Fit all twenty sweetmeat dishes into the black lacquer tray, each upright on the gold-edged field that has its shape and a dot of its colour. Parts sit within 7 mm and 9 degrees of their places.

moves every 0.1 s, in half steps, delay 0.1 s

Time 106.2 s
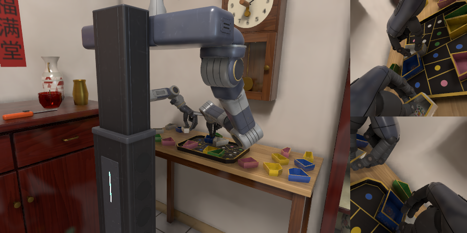C513 R556593564513597521532476591013t515533625i524561625m507561625r490540566l479540559e568559455 L525590584499600500402499520000t515460624i524447626m506446625r490459557l478459552e439545547

R609498458488464486500 L590496433500482500500e539504503
R612498456490462485500 L594498432500480500500e551502504
R614500454490462485500 L593498430501480502500e559500504
R614498454491462484500 L593498430500482500500e565498502
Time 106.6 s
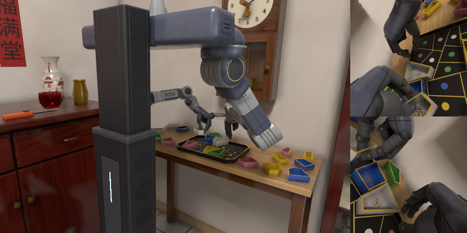C513 R579592555518597517504482598013t515533625i524561625m507561625r490540566l479539560e580555443 L544589570498600500400498507000t515460624i524447626m506446625r490458556l478458551e448546547

R614498454493462482500 L591498431500482500500e571494499
R612500456493464482500 L582500439500482500500e571492497
R611500454496464483500 L570502447500482500500e563494493
R610498455497462481500 L549508462500486500500
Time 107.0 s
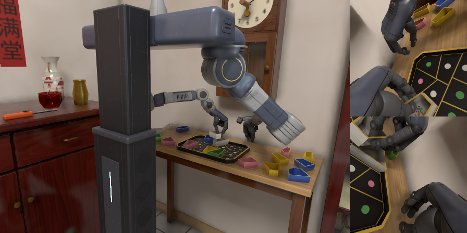C513 R605592545526595517475490596013t515533625i524561625m507561625r490540566l479539560e592545435 L564589556497600500400497494000t515460624i524447626m506446625r490458556l478458551e463545547

R608498457497462481500 L529510478500492500500
R595502460498464483500 L512506490
R582506466501466483500
R558514476501474486500
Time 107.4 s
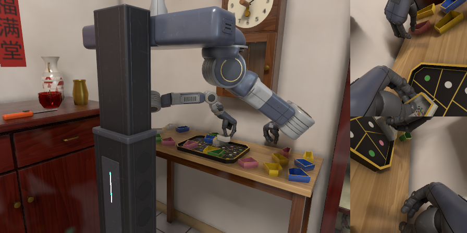C513 R630593536532592523449496586013t515533625i524561625m507561625r490540566l479539560e596540433 L573591550497600500401497487000t515460624i524447626m506446625r490458556l478458551e470544545

R534518484501482492500
R512512492
R502502499500498497500
hold
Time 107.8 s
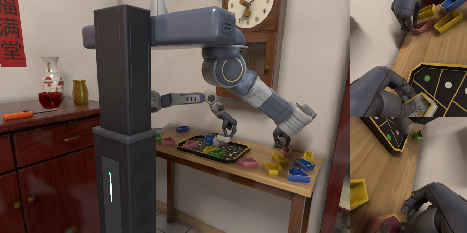C513 R639596532534589529437499578013t515533625i524561625m507561625r490540566l479539560e596539437 L572591550497600500401497487000t515460624i524447626m506446625r490458556l478458551e470545545

R496498498
hold
hold
L497498500
L496498501
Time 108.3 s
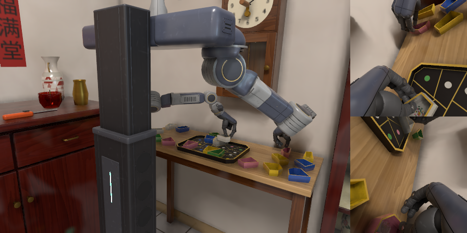C513 R639596532535589529437500578013t515533625i524561625m507561625r490540566l479539560e596539437 L572591550497600500401497487000t515460624i524447626m506446625r490458556l478458551e470545545

L496498501500498500500
hold
hold
R497502500 L499506496504500499500
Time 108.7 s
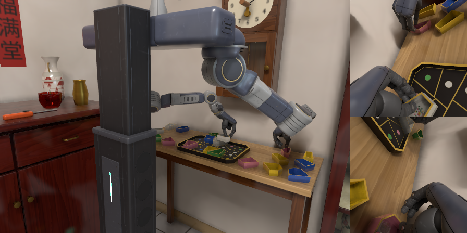C513 R639596532535589529437500578013t515533625i524561625m507561625r490540566l479539560e596539437 L572591550497600499401497486000t515460624i524447626m506446625r490458556l478458551e470545545

R499506498499500498500 L499514493509500498500
R497514497 L499518493
R496520498 L499518498
R497522500 L497524500
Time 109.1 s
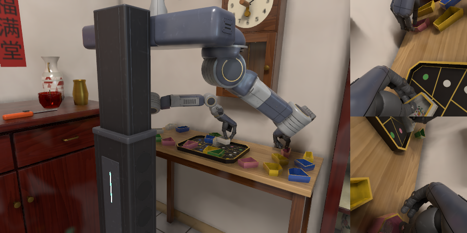C513 R639599532536589528437500578013t515533625i524561625m507561625r490540566l479539560e596540438 L572594549498600503401498486000t515460624i524447626m506446625r490458556l478458551e469546544

R497522500 L496528501
R497516497 L497526503
R497510500t500505500i500496500m500495500 L497520503t501490497i499506498m500505498r500499499
Rt500506500i500495500 L497510500t500496499i500502499m500502499r500499500
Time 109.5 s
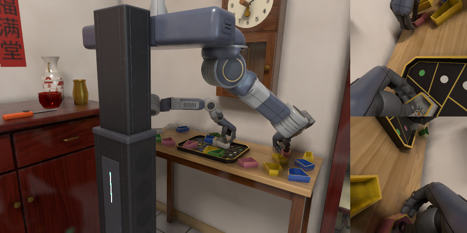C513 R639603532536589528437500578013t515533625i524561625m507561625r490540566l479539560e594541439 L572600550498600503401498486000t515460624i524447626m506446625r490458556l478458551e469548543

Rt500506500i500495500m500494500 Lt500501500i500499500m500499500r500501500
Rt500506500i499494500m500494500 Lt500502500i500497500m500498500r500501500
Rt500505500i500494500m500494500 Lt500503500i500496500m500496500
R497498497t500503499i500497500m500498499 Lt500504500i500496500m500496500
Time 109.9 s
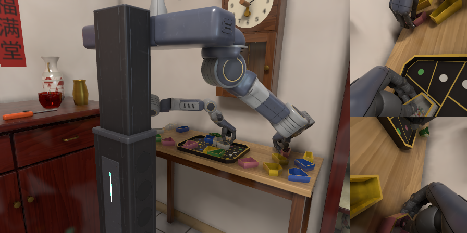C513 R639604532536589528437500578001t515538625i524555626m507555626r490540566l479539560e594541440 L572601550498600503401498486003t514463624i524445626m506444625r490458556l478458551e469549542

Rt501509496i499498498m499497497r500500499l500500499 Li500495500m500496500r500501502l500500503
Rt501515494i498496497m499495496r500500497l501500497 Lr500501506l500501503
Rt502517493i498494497m499493496 Lt501501500r500501505l501502506
Rt501515494r500500497 Lm500499500
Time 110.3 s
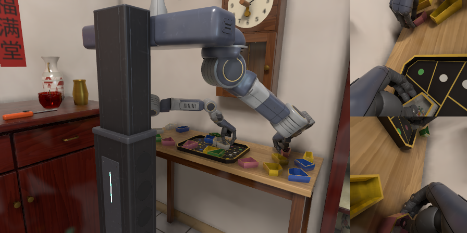C513 R639604532536589528437500578000t515540624i524555625m506555625r490540564l479539558e594541440 L572601550498600503401498486011t514466625i524440625m506440625r491460560l478459554e469549542

R497494500t501515495r500500497l501501497 Lr500500502l500500503
R497484500t501514495 L497490500r500500502l500500502
R499470498r500500497 L499480498l500500502
R497458497r500501497l500500498 L499472498502498499500r500500502
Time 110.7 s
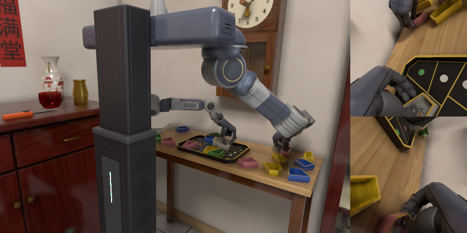C513 R639602532536589528437500578000t515541624i524555625m506554625r490540561l479540555e594541439 L572600550498600503401498486012t515466624i524439626m506439625r491460563l479460558e469548542

R495452497e515484484 L497468500r500500502e499486511
R482454494500510500500r500501497l500500498e512490468 L492472512500494497500
R467464492500524500500e503506455 L491478526500488494500r500500502
R444478485499536498500e487530448 L486484544501482492500
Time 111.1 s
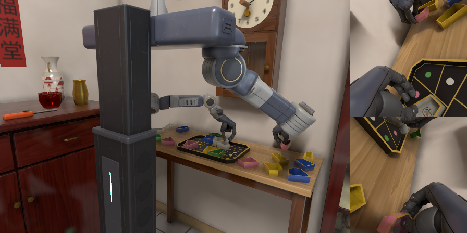C513 R637592531537589526442501581000t515541624i524555625m506554625r490541558l479540553e597539434 L572594552499600504402500482012t515466624i524439626m506439625r491460565l479460559e468546544

R426486482497546500500r499501499l500501499e469550452 L482488558501478489500
R416488480500550500500e453562467 L478494567501476489500
R414492480500550500500e448560479 L478496572502476487500
R416496480500552500500r500502499l500501499 L476498579502474487500
